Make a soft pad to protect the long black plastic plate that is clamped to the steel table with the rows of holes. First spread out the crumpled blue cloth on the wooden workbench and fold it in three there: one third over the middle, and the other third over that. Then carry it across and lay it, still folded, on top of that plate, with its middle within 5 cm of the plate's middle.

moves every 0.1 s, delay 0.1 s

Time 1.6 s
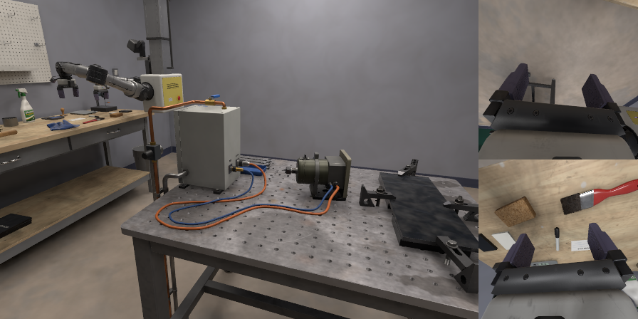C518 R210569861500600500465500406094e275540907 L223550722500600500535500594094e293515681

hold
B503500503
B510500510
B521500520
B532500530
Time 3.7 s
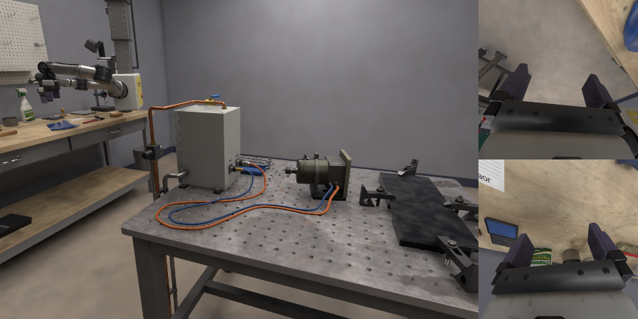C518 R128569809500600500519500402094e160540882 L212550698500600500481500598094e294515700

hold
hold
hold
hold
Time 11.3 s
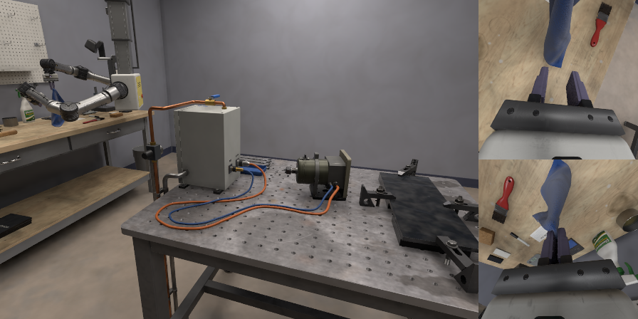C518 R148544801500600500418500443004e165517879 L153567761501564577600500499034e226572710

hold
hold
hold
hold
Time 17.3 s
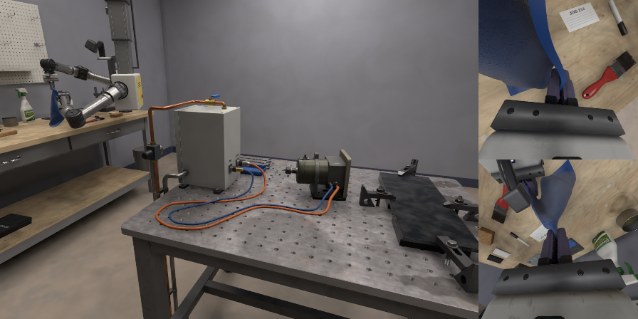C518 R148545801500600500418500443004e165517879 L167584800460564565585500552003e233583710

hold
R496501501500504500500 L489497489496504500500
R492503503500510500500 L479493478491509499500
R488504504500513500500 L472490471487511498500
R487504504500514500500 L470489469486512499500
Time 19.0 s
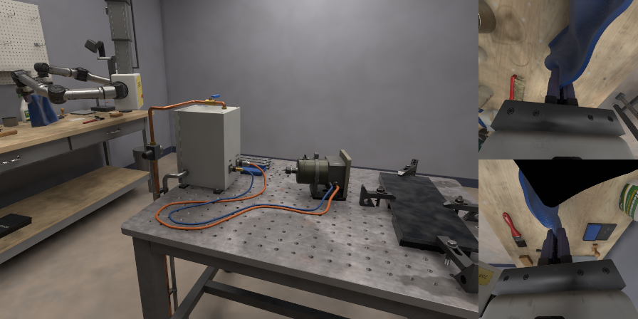C518 R130551809500600500402500519004e164520881 L119559765498599517598506480003e194543738

R490504504500513500500 L470478493487511500500
R491503504500512500500 L473481494488510500500
R494502502500508500500 L482487495491507500500
hold
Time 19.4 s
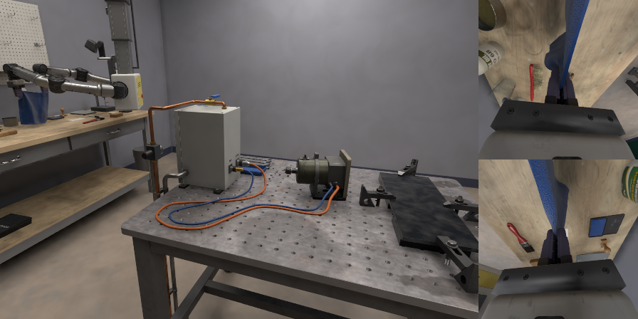C518 R126553810500600500406500535004e164521881 L109551763500600501594500466003e187529758

L498500498
hold
hold
hold
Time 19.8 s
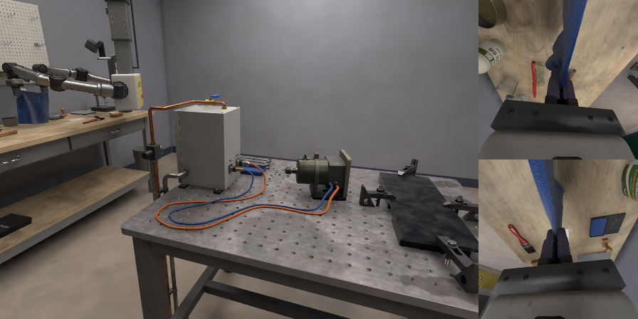C518 R126553810500600500406500535004e164521881 L108551763500600500594500465003e186529759

L500500500
hold
hold
hold
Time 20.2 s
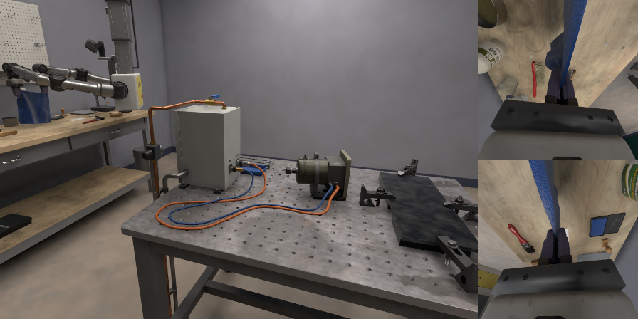C518 R126553810500600500406500535004e164521881 L108551763500600500594500465003e186529759

hold
hold
hold
hold
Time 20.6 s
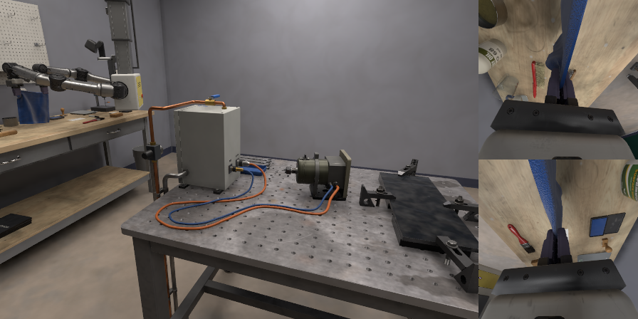C518 R126553810500600500406500535004e164521881 L108551763500600500594500465003e186529759

hold
hold
hold
hold
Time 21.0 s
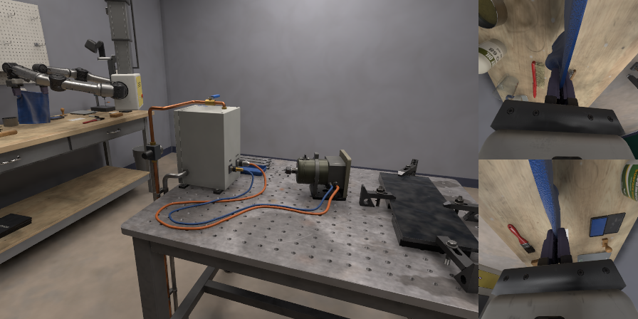C518 R126553810500600500406500535004e164521881 L108551763500600500594500465003e186529759

hold
hold
hold
hold
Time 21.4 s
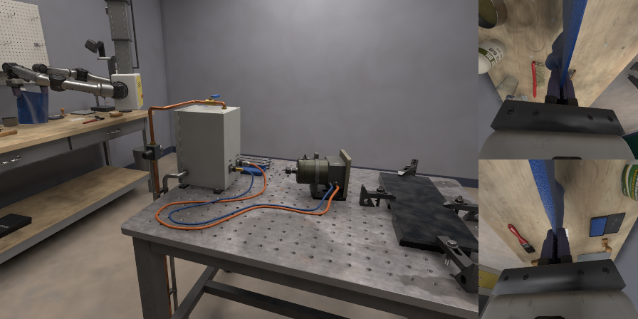C518 R126553810500600500406500535004e164521881 L108551763500600500594500465003e186529759

hold
hold
hold
hold
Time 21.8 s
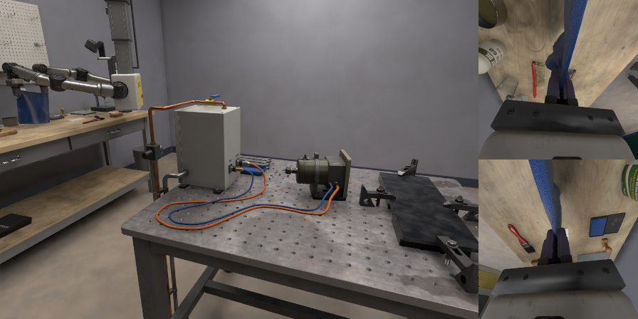C518 R126553810500600500406500535004e164521881 L108551763500600500594500465003e186529759

hold
hold
hold
hold
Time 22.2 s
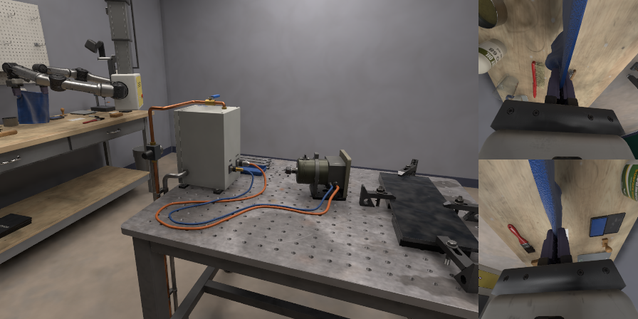C518 R126553810500600500406500535004e164521881 L108551763500600500594500465003e186529759

hold
hold
hold
hold
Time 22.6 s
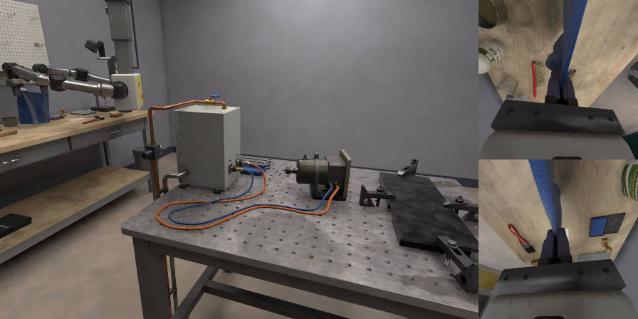C518 R126553810500600500406500535004e164521881 L108551763500600500594500465003e186529759

hold
hold
R508511498 L506511497
R517522494 L514522495
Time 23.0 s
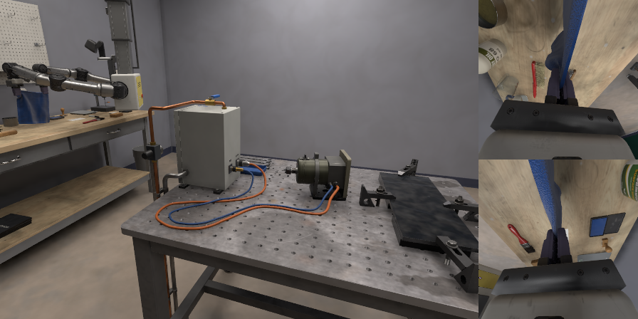C518 R127554810500600500406500535004e163522881 L109553763499600500594500465003e187531756

R528529490 L525529490e518525449
R536530487 L533529487e525519445
R539529486 L539530485e529519446
R539529485 L541530485e531524452
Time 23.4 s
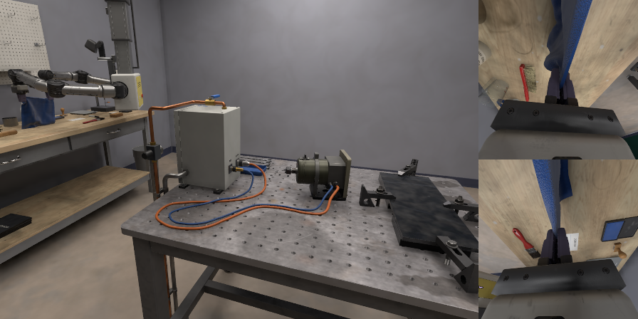C518 R143568804500600500406500535004e162527883 L124566757499600500594501465003e197540734

R538529486 L540530485e531523458
R538531486 L538532485
R536531487 L536533486
R535533487 L536534487
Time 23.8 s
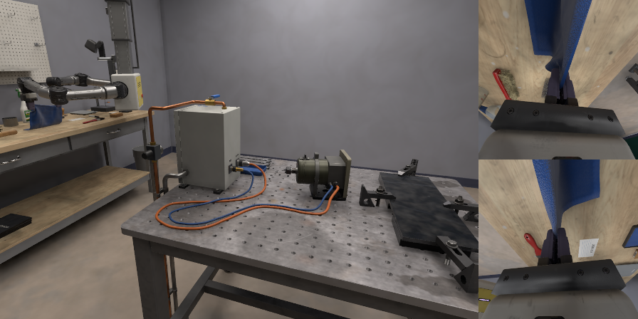C518 R157580798500600500406500535004e161532880 L137578752499600500594501465003e210550718

R534533488 L536534487
R534532488 L536534487
R533530488 L533532487
R530526489 L530528488
